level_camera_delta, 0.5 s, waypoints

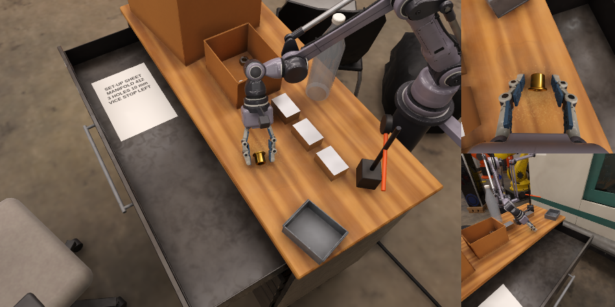R 77 881 530, 9 82 -57, -99 0 -15, 53. Camera 1780, 0 85 52, 100 0 0

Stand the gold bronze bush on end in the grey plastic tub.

R500496498520500503499
